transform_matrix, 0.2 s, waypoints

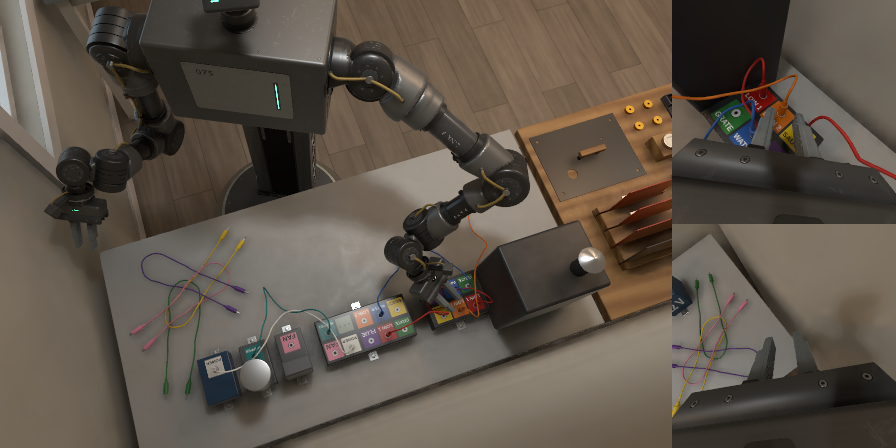R 411 -379 163, 65 0 -76, 0 -100 0, 26. L 418 549 83, 37 73 -58, 89 -45 0, 26. Base. Camera 741 256 1489, -33 -2 -94, -13 99 2
right matrix: 0.762 -0.003 0.647 0.411 -0.004 -1.000 0.000 -0.379 0.647 -0.003 -0.762 0.163; gripper: 0.026
left matrix: 0.260 0.893 0.367 0.418 0.515 -0.450 0.730 0.549 0.817 -0.001 -0.577 0.083; gripper: 0.026
base: 0.000 0.000 0.000

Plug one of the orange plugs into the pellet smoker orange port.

right matrix: 0.762 -0.003 0.647 0.411 -0.004 -1.000 0.001 -0.380 0.647 -0.003 -0.762 0.162
left matrix: 0.355 0.859 0.369 0.394 0.493 -0.507 0.706 0.524 0.794 -0.069 -0.604 0.125
